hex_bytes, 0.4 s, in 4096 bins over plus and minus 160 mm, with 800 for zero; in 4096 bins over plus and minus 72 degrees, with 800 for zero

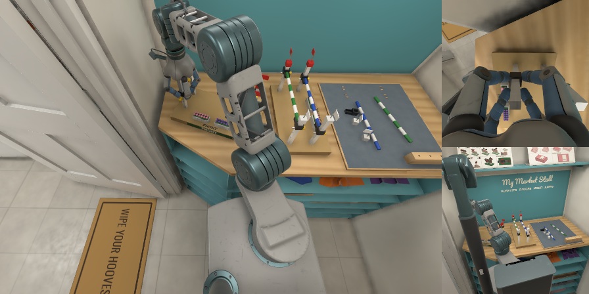R -142 553 572, 0 100 0, 91 0 41, 32, tips 0 -27 157, 28 0 157, 0 25 157, -24 0 156. Base. Camera 673, 0 87 50, 100 0 0

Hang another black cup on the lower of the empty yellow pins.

7FE8007EE800800800C708007AF80786880081381A85680F7A480080D800800800
